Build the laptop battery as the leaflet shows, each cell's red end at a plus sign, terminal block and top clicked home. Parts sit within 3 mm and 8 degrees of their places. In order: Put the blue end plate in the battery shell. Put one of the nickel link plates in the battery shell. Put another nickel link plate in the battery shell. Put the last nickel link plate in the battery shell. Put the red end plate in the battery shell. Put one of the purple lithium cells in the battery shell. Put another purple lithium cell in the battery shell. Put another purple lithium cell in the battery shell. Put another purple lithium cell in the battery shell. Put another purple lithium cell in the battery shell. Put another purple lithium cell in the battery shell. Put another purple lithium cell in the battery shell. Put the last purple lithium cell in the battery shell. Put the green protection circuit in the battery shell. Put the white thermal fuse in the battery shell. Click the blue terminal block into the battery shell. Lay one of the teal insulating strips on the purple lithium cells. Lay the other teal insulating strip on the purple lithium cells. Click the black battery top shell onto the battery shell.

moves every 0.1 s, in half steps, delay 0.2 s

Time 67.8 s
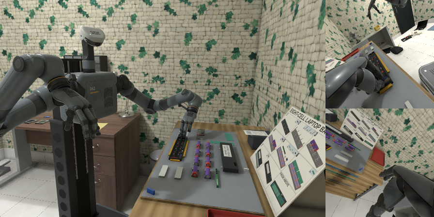C513 R435555419500600500589501454096t517487622i529606623m506607625r482607621e345562437 L529604549486599491528513595000t518458623i524446625m506447624r486457556e480582630

L500500500497488486500
L500500500497506488500
L502500502498522492500
L502500504500520494500
L500500502500510494500
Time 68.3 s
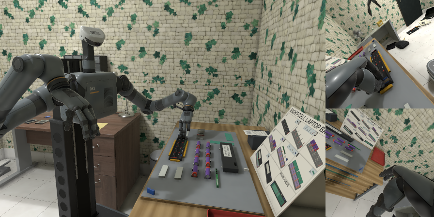C513 R434555419500600500589501454096t517487622i529606623m506607625r482607621e345562437 L528604549497599488529513595000t517458623i524446625m506447624r486457556e476583633

L498500500498498494500
L498498500498488496500
R502500502 L498498500500490498500
R502500500 L498500500500496498500
L500500500i498520489m500515491
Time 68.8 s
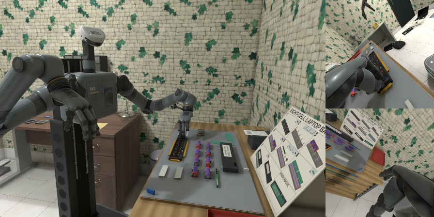C513 R435555419499600500589501454096t517487622i529606623m506607625r482607621e345562437 L528604549501599487528512595000t517458623i524446625m506447624r486457556e474583634

hold
hold
L500502502
L500506502t504477489i499516493m500511494
L500504500t501492497i500505498m500504498
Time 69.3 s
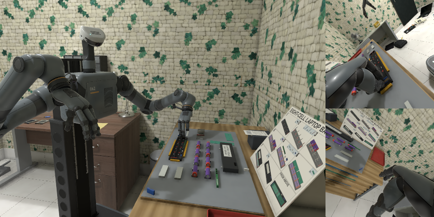C513 R435555419499600500589501454096t517487622i529606623m506607625r482607621e345562437 L528604550501599487528512595000t517458623i524446624m506447624r486457556e474583634

Lt500501500i500499500m500499500
Lt500501500i500499500m500499500
Lt500502500i500498500m500498500
Lt500502500i500498500m500498500
Lt500506500i501495500m500494500r500501502
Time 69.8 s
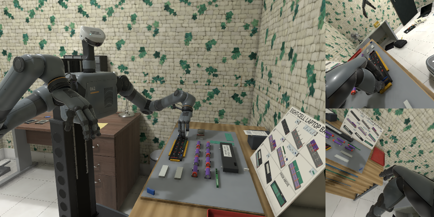C513 R435556419499600500589501454096t517487622i529606623m506607625r482607621e345562437 L528605550501599487528512595000t517460623i524444625m506445624r486457556e474584634

Lt500507500i501495500m500494500r500501505
Lr500501505
Lr500501505
Lr500501505
Lr500501505
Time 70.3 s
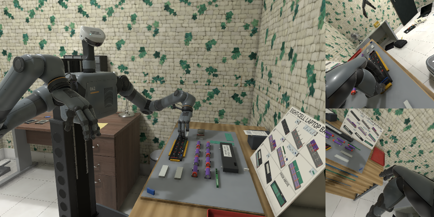C513 R435556419499600500589501454096t517487622i529606623m506607625r482607621e345562437 L528605550501599487528512595012t517467623i525439625m506439624r487458561e474584634

Lr500501504
hold
hold
L500488500
L500474502t500499501i500502500m500502500
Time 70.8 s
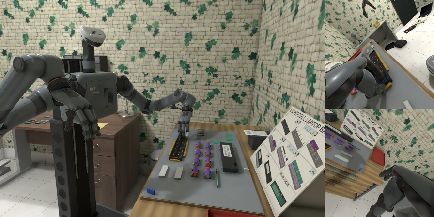C513 R435556419499600500589501454096t517487622i529606623m506607625r482607621e345562437 L528605550501599487528512595013t517468623i525438625m506438624r487460567e474584634

L511462511t500498500m500501500
L523458523502500502500t501491498i500505499m500504499r500500498
L542462542t500498500i500502500m500501500r500499500
R500500500 L561472561502500502500t500501500i500499500r500500501
L574484576502498504500t499504501i500498500r500500501
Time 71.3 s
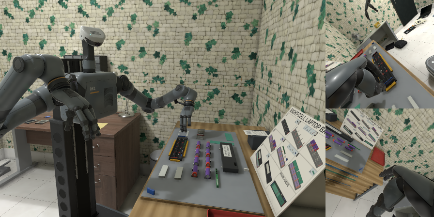C513 R435556419500600500589501454096t517487622i529606623m506607625r482607621e345562437 L535595557501599488528511595005t517463623i525442624m506441624r487459566e478579635

L583492582504498504500
L581500580
L574508574504500502500
L564516565
L549522549
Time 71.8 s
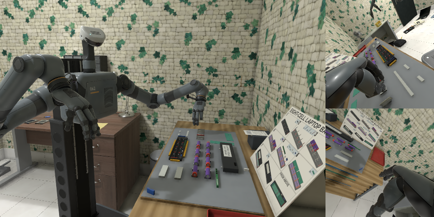C513 R435556419500600500589501454096t517487622i529606623m506607625r482607621e345562437 L554594576497599490527510596009t517466623i525440624m506441624r487460567e486571633

L532528530502500500500
L517528517
L506518508
hold
L500502500502500500500
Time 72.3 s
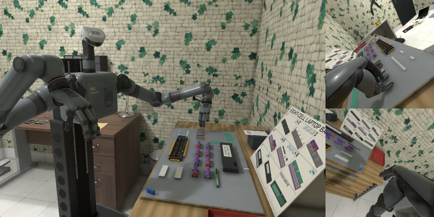C513 R435556419499600500589501454096t517487622i529606623m506607625r482607621e345562437 L562601584497600491527510596009t517466623i525440624m506441624r487460567e489569630

hold
hold
hold
L498508498
L498518498
L498526498
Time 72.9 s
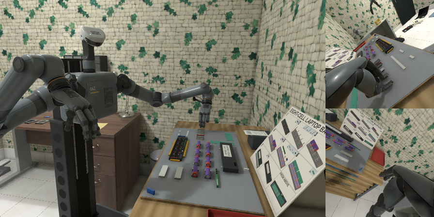C513 R435556419499600500589501454096t517487622i529606623m506607625r482607621e345562437 L562601584497600492527509596009t517466623i525440624m506441624r487460567e489569629

L500528500t500498500i500502500m500502500
L500518500t500496500i500504500m500505500
L500506500t500496500
Lt500496500i500504500m500505500
Lt500501500i500504500m500502500
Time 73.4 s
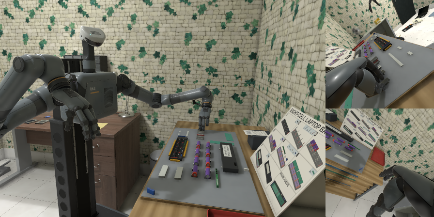C513 R435556419499600500589501454096t517487622i529606623m506607625r482607621e345562437 L562607584497600492527509596005t517464623i524442624m506443625r487460567e489571629

Li500504500m500499500
Lt501494498i500502499m500503498
Lt502479492i499507496m500509495r500500498
Lt502478492i499508496m500510495r500500497
Li499509496m500511495
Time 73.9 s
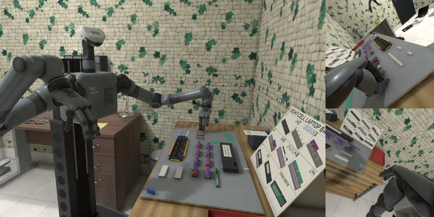C513 R435556419499600500589501454096t517487622i529606623m506607625r482607621e345562437 L562607584497600492527509596000t517463623i524447624m506446624r487460567e489571629

Li499510496r500500497
Lt503481493m500512494r500500497
Lt503480492i499511496
Lt503479491i499511495m500512493r500500497
hold
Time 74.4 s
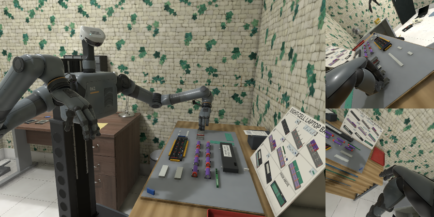C513 R435556419500600500589501454096t517487622i529606623m506607625r482607621e345562437 L562607584497600492527509596000t517460623i524446624m506446624r487460562e489571629

Lt503478489i499512494m500514492r500499498
Lt503477489
Lt504476488i499513494r500499499
Lt504475488m500515491r500499499
L500492502
L500480500t504473487i499514494m500516491r500499499
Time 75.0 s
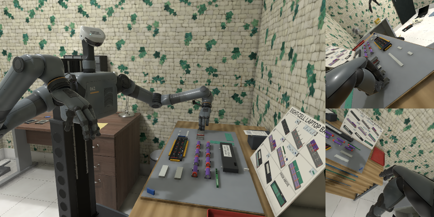C513 R435556419500600500589501454096t517487622i529606623m506607625r482607621e345562437 L562607584497600492527509596000t517459622i524447624m506446624r487458559e489571629

L498458498
L492446494t504472486i499516493m500516491r500500499
L478452471500500502500t505471485i499517492r500500499
L463462446500500504500
L450472425500500506500
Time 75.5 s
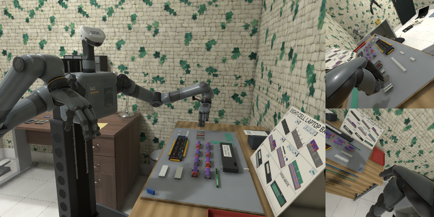C513 R435555419500600500589501454096t517487622i529606623m506607625r482607621e345562437 L560597581497600492527509596000t517459622i524447624m506448624r487458557e489569630

L437480411500500506500
L431488406502500506500
L428494402500500508500
L430502402500500508500
L433508406500500506500
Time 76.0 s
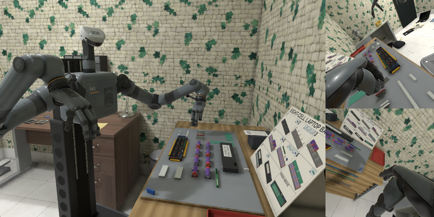C513 R435556419499600500589501454096t517487622i529606623m506607625r482607621e345562437 L542592557491599494526509596000t517459622i524447624m506448624r486457557e487574628

L437512415500500506500
L446516425498500506500
L459524440498500504500
L470530458
L483532477500500502500
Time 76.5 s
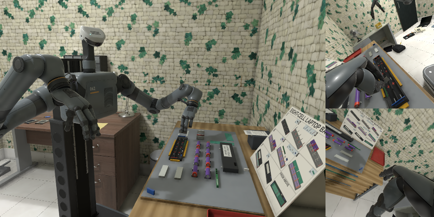C513 R435556419499600500589501454096t517487622i529606623m506607625r482607621e345562437 L526596535486599494526509596000t517459622i524447624m506448624r486457557e486580622

L494528492
L498518498
L500508500
hold
hold
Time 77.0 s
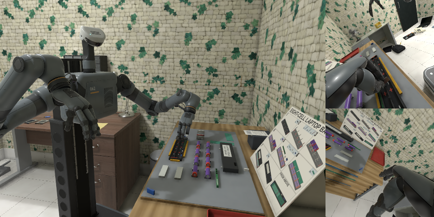C513 R435556419499600500589501454096t517487622i529606623m506607625r482607621e345562437 L524602532485599494525509596000t517459622i524447624m506448624r486457557e485583621

hold
L500504502496502500500
L498510504494504502500
L500510504496502502500
L500508502
L500506502
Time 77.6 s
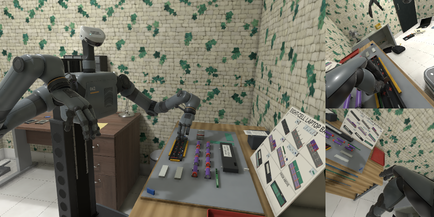C513 R435556419499600500589501454096t517487622i529606623m506607625r482607621e345562437 L524603532484598492527512596000t517459622i524447624m506448624r486457557e484583621

L500504506m500516490
L502504508
L503504510
L504500508
L506500504500500500500
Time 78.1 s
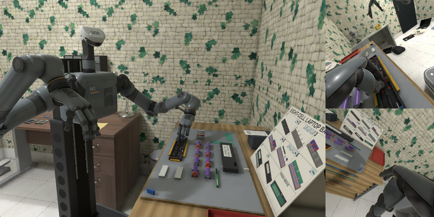C513 R435556419500600500589501454096t517487622i529606623m506607625r482607621e345562437 L524604533484598492527512596000t517459622i524446624m506448624r486457557e483584622

L508502500
R502498502 L510502495
L508502494500506498500
L508502492500508494500
R502502498 L506502494497498488500
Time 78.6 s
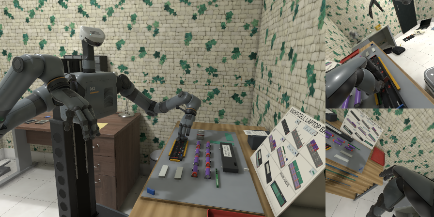C513 R435555419500600500589500454096t517487622i529606623m506607625r482607621e345562437 L525604533484598492529513595000t517459622i524446624m506449623r486457557e484583620

L504502498497484484500
L502502500497482484500
L502502500497488484500
L502502502497506488500
L504502504498522492500
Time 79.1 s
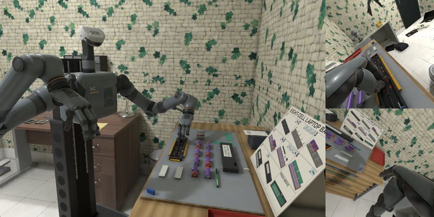C513 R434555419500600500589501454096t517487622i529606623m506607625r482607621e345562437 L525604533495599489523512597000t518459622i524446624m506449623r486457557e480585625

L502502502498522494500t502471485i499518491
L500502502
L498502502500496496500
L498502500500488494500
R502500502 L498502500500490496500
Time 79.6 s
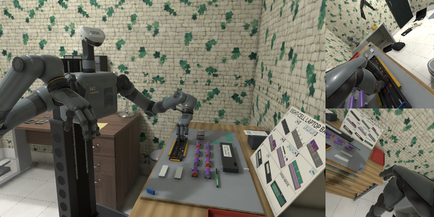C513 R435556418500600500589501454096t517487622i529606623m506607625r482607621e345562437 L524604533500599488533512594000t518459622i524446624m506450623r486457557e481584625

hold
L500504500
hold
L500502500500500502500
R498500500 L500496498505500512500
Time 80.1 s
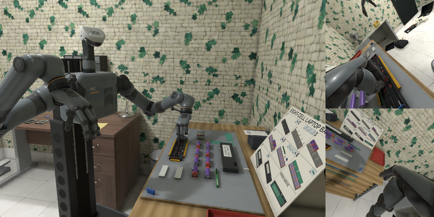C513 R435556419500600500589501454096t517487622i529606623m506607625r482607621e345562437 L524604533502599487529511595000t518459622i524446624m506450623r486457557e479585626

L502490496509498522500
L502488494509498524500
L502490496507498518500t501471485m500514491
hold
L500498500
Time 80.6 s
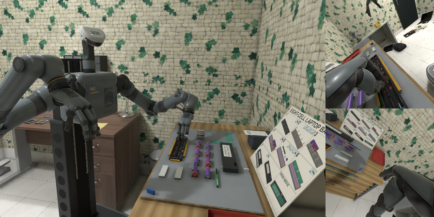C513 R435556419499600500589501454096t517487622i529606623m506607625r482607621e345562437 L524602532488599493526510596000t518459622i524446624m506450623r486457557e484582622

L500500500500500500500
hold
hold
L498506498496502492500
L496512498491504484500
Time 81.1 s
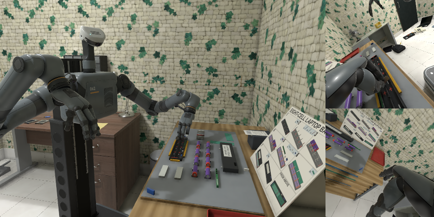C513 R435556419499600500589501454096t517487622i529606623m506607625r482607621e345562437 L524602532486599494526509596000t518459622i524446624m506450623r486457557e485582621

L496512500491504488500
L500510502
L502506504
L502506506
L503506510
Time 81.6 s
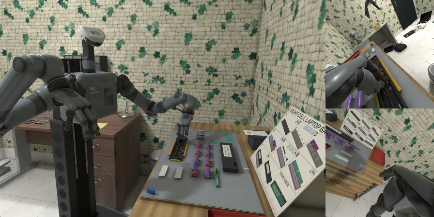C513 R435555419500600500589501454096t517487622i529606623m506607625r482607621e345562437 L524604532493599489529513595000t518459622i524446624m506449623r486457557e482584623

L503506510
L504506508
L506506506t501472486
R502500500 L508502500502498500500
L508502494502500500500
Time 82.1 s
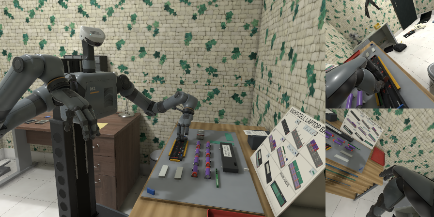C513 R435556419500600500589501454096t517487622i529606623m506607625r482607621e345562437 L524604533493599489529513595000t517459622i524446624m506449623r486457557e482584624

L508502492500506498500
R502500500 L508502492498508494500
L506502494497496488500
L504500496497484484500
L504500498497482484500
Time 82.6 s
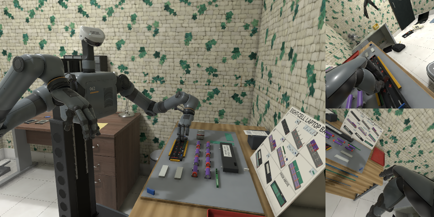C513 R435555419500600500589500454096t517487622i529606623m506607625r482607621e345562437 L525604532497599489530512595000t518459622i524446624m506449623r486457557e482584624

L504500500497488484500
L504500502497506488500
L506500502498522492500
L504500502498522494500
L504502502498512494500
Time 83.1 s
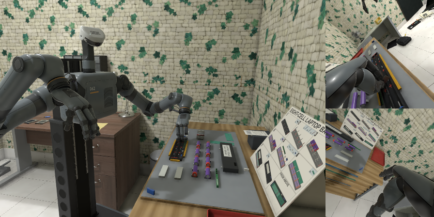C513 R434555419500600500589501454096t517487622i529606623m506607625r482607621e345562437 L524604532507599487529511595000t517459622i524446624m506449624r486457557e479585627

R502500500 L502502502500496494500
R502500500 L498502502500486494500
hold
hold
L500498500500498500500
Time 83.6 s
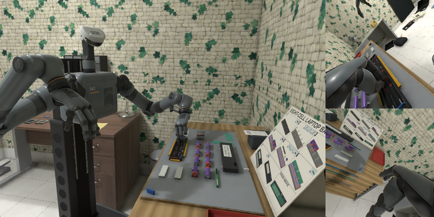C513 R435556419500600500589501454096t517487622i529606623m506607625r482607621e345562437 L524604533512598486531510595000t517459622i524447624m506448624r486457557e477585628

hold
hold
L500502500
L500504500t500479491i499514494m500512493
Lt500492497i500505498m500504497
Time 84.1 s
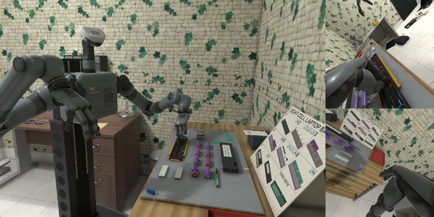C513 R435556419500600500589501454096t517487622i529606623m506607625r482607621e345562437 L524604533512598486530510595000t517459622i524447624m506448624r486457557e477585628

Lt500501500i500499500m500499500
R500500500 Lt500501500i500498500m500499500
Lt500502500i500498500m500498500
Lt500502500i500498500m500498500
Lt500505500i501495500m500493500r500501501
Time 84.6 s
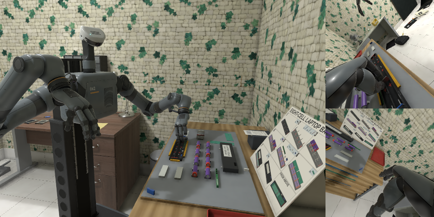C513 R435556419499600500589501454096t517487622i529606623m506607625r482607621e345562437 L524605533512598486530510595000t517462623i524444624m506446624r486457557e477585628

Lt500506500i501495500m500493500r500501505
Lr500502506
Lt500503501r500502506
Lr500501505
Li500499501
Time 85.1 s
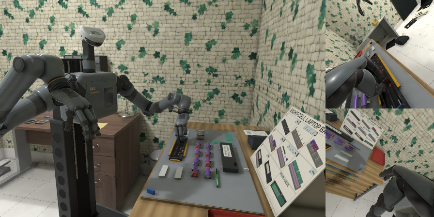C513 R435556419499600500589501454096t517487622i529606623m506607625r482607621e345562437 L524605533512598486530510595012t517467623i525439624m506439624r487459562e477585628

Lr500500502
Lr500500501
hold
L500498500
L500490500
L500478502t500498500i500502500m500502501
L507466510t500495499i500503499m500501500
